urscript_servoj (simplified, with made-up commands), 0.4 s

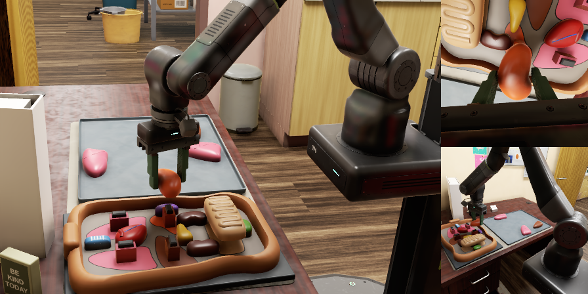R joints -21 47 83 0 49 -87, 574 126 861, 0 0 -100, 95 32 0, 51. Torso joints 451. Camera 750 1120 1401, -25 -87 -42, -97 25 5
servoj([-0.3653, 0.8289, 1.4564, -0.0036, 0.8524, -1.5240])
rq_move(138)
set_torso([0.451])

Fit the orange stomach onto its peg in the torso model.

servoj([-0.4088, 0.8485, 1.4411, -0.0056, 0.8511, -1.8624])
rq_move(161)
